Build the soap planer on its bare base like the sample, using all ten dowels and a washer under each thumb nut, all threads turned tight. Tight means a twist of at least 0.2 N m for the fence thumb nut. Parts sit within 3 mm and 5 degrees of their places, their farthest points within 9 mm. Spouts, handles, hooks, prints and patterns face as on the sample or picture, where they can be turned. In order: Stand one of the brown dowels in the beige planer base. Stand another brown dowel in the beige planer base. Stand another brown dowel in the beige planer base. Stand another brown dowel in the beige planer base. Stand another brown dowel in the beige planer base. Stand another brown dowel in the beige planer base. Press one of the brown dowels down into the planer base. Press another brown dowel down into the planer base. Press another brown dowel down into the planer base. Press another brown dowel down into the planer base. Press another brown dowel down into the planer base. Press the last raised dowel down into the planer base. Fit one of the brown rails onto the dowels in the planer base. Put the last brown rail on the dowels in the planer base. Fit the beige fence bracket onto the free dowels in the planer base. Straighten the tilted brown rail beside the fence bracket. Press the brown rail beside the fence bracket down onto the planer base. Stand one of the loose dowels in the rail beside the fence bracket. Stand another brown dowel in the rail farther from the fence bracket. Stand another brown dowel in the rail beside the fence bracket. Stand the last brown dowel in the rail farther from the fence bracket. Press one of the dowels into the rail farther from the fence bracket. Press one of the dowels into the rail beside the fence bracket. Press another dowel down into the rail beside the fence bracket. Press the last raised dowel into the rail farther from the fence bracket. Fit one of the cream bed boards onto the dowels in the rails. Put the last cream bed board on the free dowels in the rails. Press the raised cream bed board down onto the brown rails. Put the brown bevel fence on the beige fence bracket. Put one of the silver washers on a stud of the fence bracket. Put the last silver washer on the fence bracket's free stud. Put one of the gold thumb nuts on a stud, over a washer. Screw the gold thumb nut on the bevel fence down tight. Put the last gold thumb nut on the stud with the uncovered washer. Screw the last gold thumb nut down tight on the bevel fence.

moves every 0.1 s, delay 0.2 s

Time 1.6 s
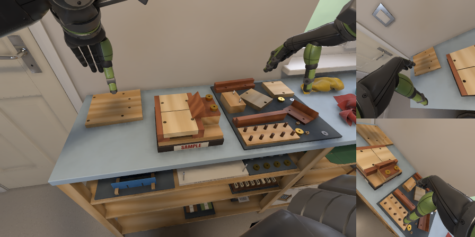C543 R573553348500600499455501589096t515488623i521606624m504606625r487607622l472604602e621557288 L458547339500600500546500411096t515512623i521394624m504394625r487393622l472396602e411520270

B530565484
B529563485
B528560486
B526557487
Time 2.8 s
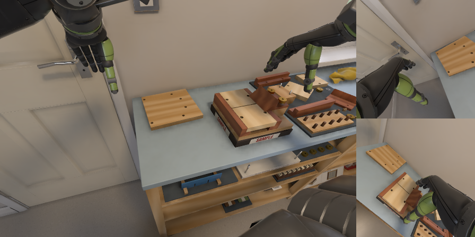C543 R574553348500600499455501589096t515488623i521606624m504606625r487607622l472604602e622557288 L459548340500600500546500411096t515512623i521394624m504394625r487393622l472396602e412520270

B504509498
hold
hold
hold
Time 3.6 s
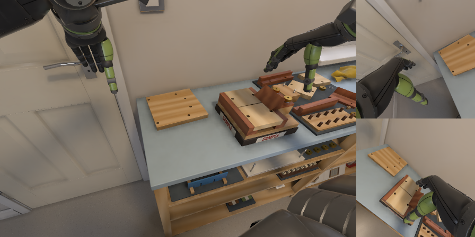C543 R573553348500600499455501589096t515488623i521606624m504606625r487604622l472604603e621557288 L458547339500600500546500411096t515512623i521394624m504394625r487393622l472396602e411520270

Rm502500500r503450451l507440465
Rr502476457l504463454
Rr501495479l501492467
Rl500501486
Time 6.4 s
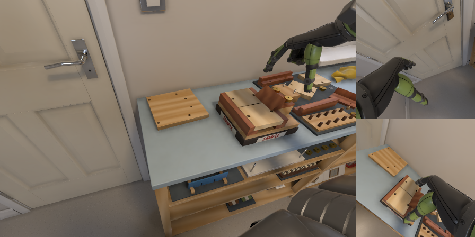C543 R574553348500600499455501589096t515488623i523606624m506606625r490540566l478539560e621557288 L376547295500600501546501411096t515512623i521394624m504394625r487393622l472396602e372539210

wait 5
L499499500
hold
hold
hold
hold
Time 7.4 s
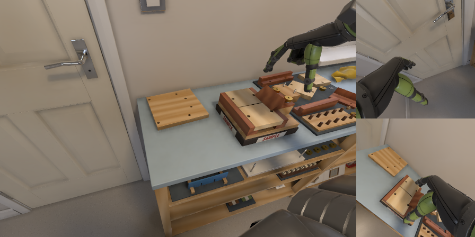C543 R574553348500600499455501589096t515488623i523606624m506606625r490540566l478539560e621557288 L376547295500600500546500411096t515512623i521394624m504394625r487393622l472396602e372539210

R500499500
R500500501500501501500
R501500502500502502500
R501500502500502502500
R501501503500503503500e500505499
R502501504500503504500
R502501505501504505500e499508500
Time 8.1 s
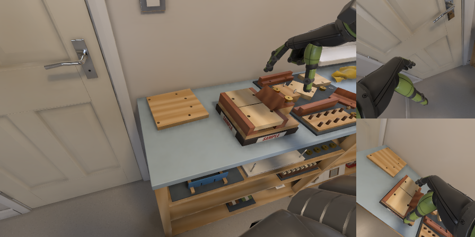C543 R574553349497600499457500591096t515488623i523606624m506606625r490540566l478539560e621558288 L376547295500600500546500411096t515512623i521394624m504394625r487393622l472396602e372539210

R501502506501504505500e498509502
R501503507500504505500e498509502
R501503507500505506500e499508500
R501503508500505507500e499510500
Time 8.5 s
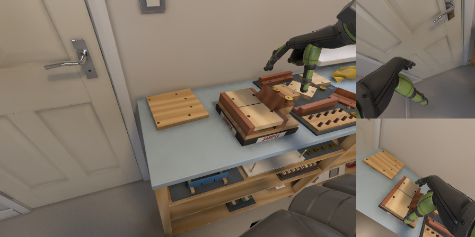C543 R574555351490599500463496593096t515488623i523606624m506606625r490540566l478539560e621562288 L376547295500600501546500411096t515512623i521394624m504394625r487393622l472396602e372539210

R500504510500505508500e497511503
R499504511500505508500e496512504
R497505512500505509500e496511504
R495505512500505509500e495513505
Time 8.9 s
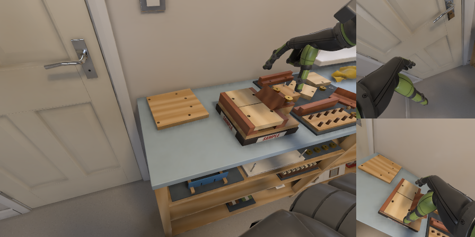C543 R574556356479598501471493595096t515488623i523606624m506606625r490540566l478539560e620566289 L376547295500600501546500411096t515512623i521394624m504394625r487393622l472396602e372539210

R494505513500505509500e493514508
R491504515500505510500e493512508
R488504516500504510500e492513509
R486503516500503510500e490513512
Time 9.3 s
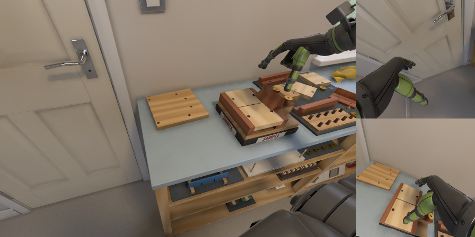C543 R572559361466594502479490597096t515488623i523606624m506606625r490540566l478539560e617572292 L376547295500600501546500411096t515512623i521394624m504394625r487393622l472396602e372539210

R483502516500503510500e488513514
R480501517500502509500e487511516
R477498518500501509500e486508518
R474496518500501509500e485507519
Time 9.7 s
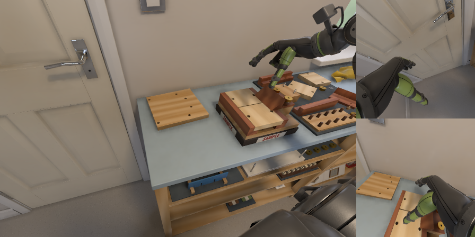C543 R564560369452588504485488598096t515488623i523606624m506606625r490540566l478539560e612577298 L376547295500600500546500411096t515512623i521394624m504394625r487393622l472396602e372539210

R471494517501501509500e484506519
R468492516501500508500e483504520
R465493515500499506500e482501521
R463501512498497502500e481500521
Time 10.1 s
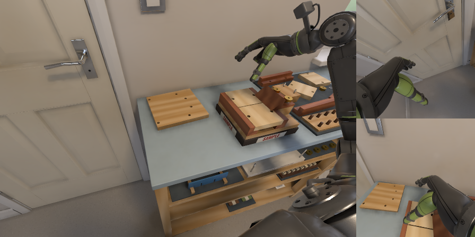C543 R552559377442581504488486598096t515488623i523606624m506606625r490540566l478539560e606579306 L376547295500600500546500411096t515512623i521394624m504394625r487393622l472396602e372539209

R461509509496495498500e481499520
R461513506496495496500e482497519
R461512504496495495500e483494518
R463510502497495493500e482492518
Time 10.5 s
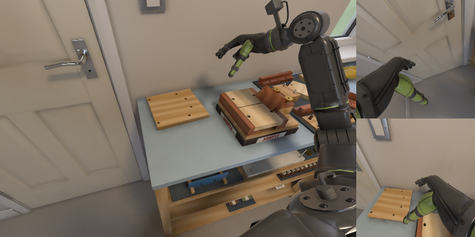C543 R534561382441581496481491598096t515488623i523606624m506606625r490540566l478539560e598578315 L376547295500600500546500411096t515512623i521394624m504394625r487393622l472396602e372539209

R464508501498495492500e482488518
R466507500499496492500e483488516
R468505499499497492500e484486515
R472504499500497491500e484485514
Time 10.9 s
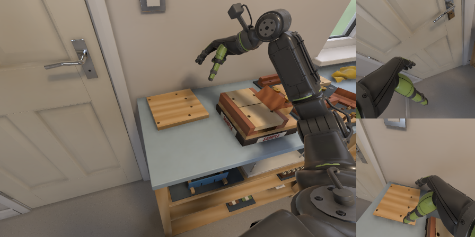C543 R520565382450586489474497597096t515488623i523606624m506606625r490540566l478539560e590573323 L376547295500600500546500411096t515512623i521394624m504394625r487393622l472396602e372539209

R474503499501497490500e485483513
R477502499502498490500e485482512
R480501499502498490500e487481510
R484500500503499491500e489482508
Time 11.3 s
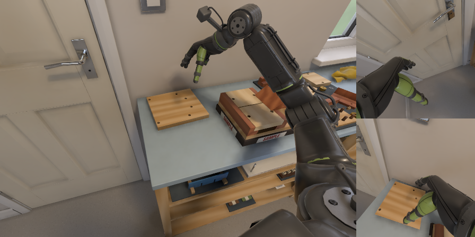C543 R508567382464592488470501595096t515488623i523606624m506606625r490540566l478539560e583566328 L376547295500600500546500411096t515512623i521394624m504394625r487393622l472396602e372539209

R487499501503500491500e489483507
R489499500503500491500e490483506
R491498501504500491500e491483505
R493498502504501492500e492485504
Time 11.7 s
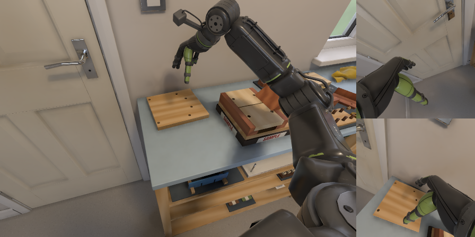C543 R502568383478597491469502595096t515488623i523606624m506606625r490540566l478539560e578558332 L376547295500600500546500411096t515512623i521394624m504394625r487393622l472396602e372539209

R495497502503501493500e493485504
R498497502503501493500e493485502 L501499499
R499497501503501494500
R499497501503501495500e496491501
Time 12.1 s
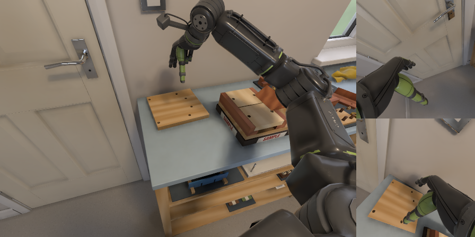C543 R499568384489599496470501595096t515488623i523606624m506606625r490540566l478539560e575552333 L376547295500600500546500411096t515512623i521394624m504394625r487393622l472396602e372539209

R499496502503501496500
R500497501502501496500e498490500
R501499500501500497500
R501497501501500498500
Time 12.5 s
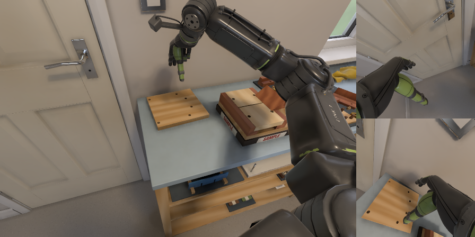C543 R499567385497600500471499596096t515488623i523606624m506606625r490540566l478539560e573548333 L376547295500600500546500411096t515512623i521394624m504394625r487393622l472396602e372539209

hold
hold
hold
hold
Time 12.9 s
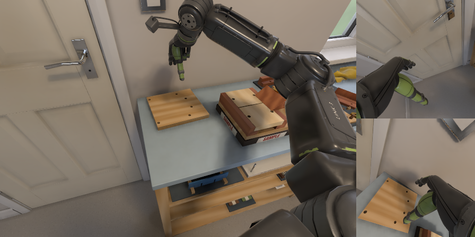C543 R499567386500600501471499596096t515488623i523606624m506606625r490540566l478539560e573547334 L376547295500600500546500411096t515512623i521394624m504394625r487393622l472396602e372539209

hold
R501498498
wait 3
R501496499
R501495499
R500508499
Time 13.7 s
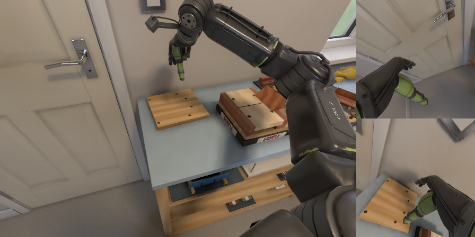C543 R499566385500600501471499596096t515488623i523606624m506606625r490540566l478539560e573546334 L376547295500600500546500411096t515512623i521394624m504394625r487393622l472396602e372539209

R500524499
R501536500
R502542500
R502544500e511515496
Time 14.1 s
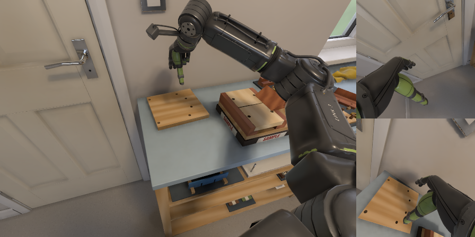C543 R499575385500600501471499596096t515488623i523606624m506606625r490540566l478539560e575551333 L376547295500600500546500411096t515512623i521394624m504394625r487393622l472396602e372539209

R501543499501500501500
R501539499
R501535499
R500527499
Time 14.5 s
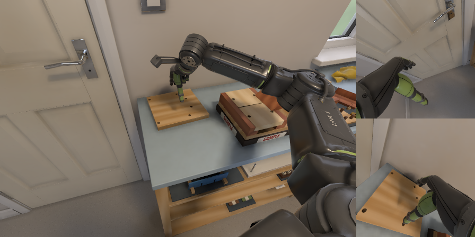C543 R500593385499600502471498596096t515488623i523606624m506606625r490540566l478539560e578557332 L376547295500600500546500411096t515512623i521394624m504394625r487393622l472396602e372539209

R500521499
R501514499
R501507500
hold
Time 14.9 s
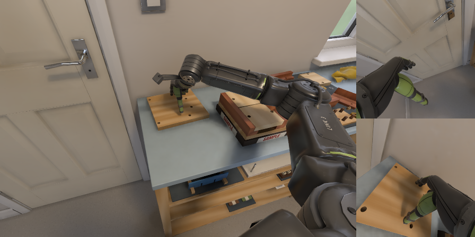C543 R500603385499600502471498596096t515488623i523606624m506606625r490540566l478539560e579562331 L376547295500600500546500411096t515512623i521394624m504394625r487393622l472396602e372539209

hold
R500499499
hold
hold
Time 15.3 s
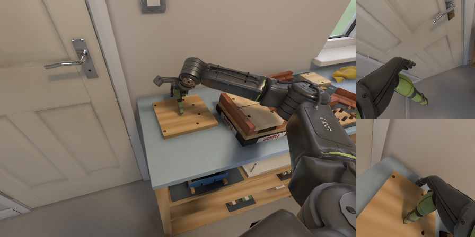C543 R500604385499600502471498596096t515488623i523606624m506606625r490540566l478539560e579562331 L376547295500600500546500411096t515512623i521394624m504394625r487393622l472396602e372539209

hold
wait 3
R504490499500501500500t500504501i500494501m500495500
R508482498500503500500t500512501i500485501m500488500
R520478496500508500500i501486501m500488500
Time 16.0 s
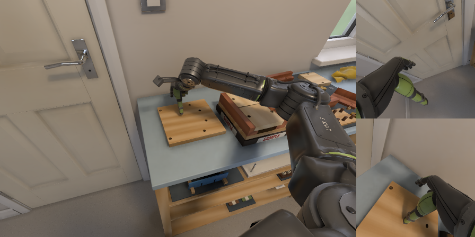C543 R500603385499600502472498596096t515489623i523604625m506605625r490540566l478539560e579562331 L376547295500600500546500411096t515512623i521394624m504394625r487393622l472396602e372539209

R532479495500512500500t500513500i501489500m500488500
R542477494501515500500t500512500i500489500m500488500
R547475493501517500500t500513500i500489500m500488500
R550474493500519500500t500513500i500489500m500488500e526486485
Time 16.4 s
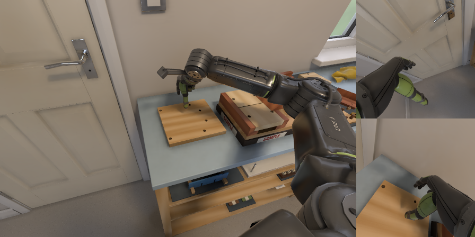C543 R510595384499600502485498599072t515503624i524588626m506591625r490540566l478539560e586558328 L376547295500600500546500411096t515512623i521394624m504394625r487393622l472396602e372539209

R550474492500519500500t500511500i500488500m500488500
R550475492500519500500t500510500i500488500m500488500
R550476492500519500500t500509500i500489500m500488500
R551478492500519499500t500509500m500495500
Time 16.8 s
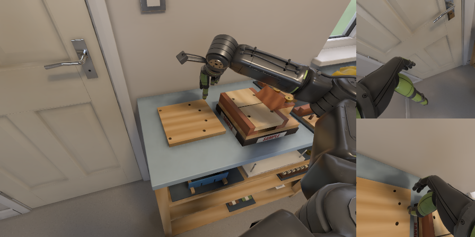C543 R531584381500600504513496599041t515518624i524573626m506575625r490540566l478539560e597553321 L376547295500600500546500411096t515512623i521394624m504394625r487393622l472396602e372539209

R551480492500519499500t500505500m500495500
R551482493500520499500t500503500m500497500
R551485493500520500500t500500499i500499500m500499500
R551489492500519500500t501510497i499494498m500495498r500500499l501500499
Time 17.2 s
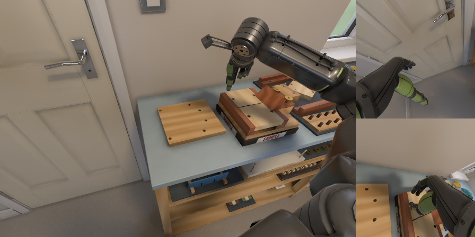C543 R556575378501600504544496590023t515527624i524564626m506565626r490540566l478539560e605551313 L376547295500600500546500411096t515512623i521394624m504394625r487393622l472396602e372539209

R551492492500519499500t500503500i500499500m500499500r500500499l501500500
R551495492500519499500t501509498i499495498m500495498r500500499l500500499
R550497493500519499500t501518494i499491497m500490496r500500497l500500498
R550497493500520499500t499497501i500503500m500501500r500500501l500500501
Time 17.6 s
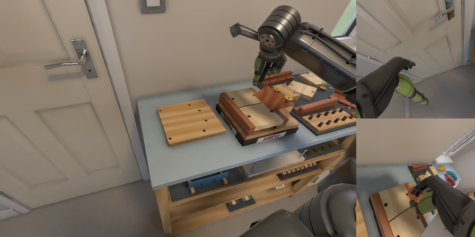C543 R575571375503600503565496576015t516532623i523561625m506563625r490540566l479539559e612551305 L376547295500600500546500411096t515512623i521394624m504394625r487393622l472396602e372539209

R550498492500520499500m500505502l500500501
R551500492500519499500r500500502
R551502493500519499500
R550507493501519499500
